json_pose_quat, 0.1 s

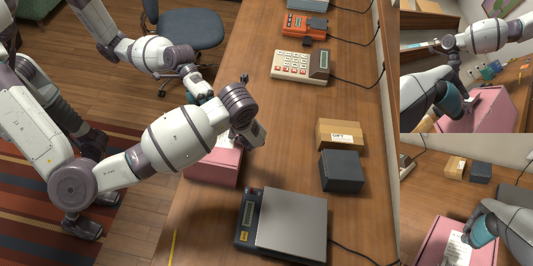R 727 -20 881, -49 31 -81, 86 4 -51, 0, tips 21 46 153, 25 70 155, 9 54 93. L 629 1 891, 42 -45 -79, -63 48 -61, 3, tips 21 -40 152, 24 -72 154, 9 -55 81. Base. Camera 835 -764 1743, -19 63 -75, 96 29 0
{"right": {"position": [0.727, -0.020, 0.881], "rotation": [0.298, -0.690, -0.656, 0.075], "gripper": 0.000, "thumb": [0.021, 0.046, 0.153], "index": [0.025, 0.070, 0.155], "middle": [0.009, 0.054, 0.093]}, "left": {"position": [0.629, 0.001, 0.891], "rotation": [0.099, -0.405, 0.854, -0.311], "gripper": 0.003, "thumb": [0.021, -0.040, 0.152], "index": [0.024, -0.072, 0.154], "middle": [0.009, -0.055, 0.081]}, "base": [0.000, 0.000, 0.000]}

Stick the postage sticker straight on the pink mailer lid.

{"right": {"rotation": [0.297, -0.690, -0.656, 0.075], "thumb": [0.022, 0.046, 0.153]}, "left": {"position": [0.629, 0.001, 0.889], "rotation": [0.093, -0.438, 0.852, -0.271], "gripper": 0.000, "thumb": [0.022, -0.042, 0.152], "index": [0.024, -0.070, 0.154]}}
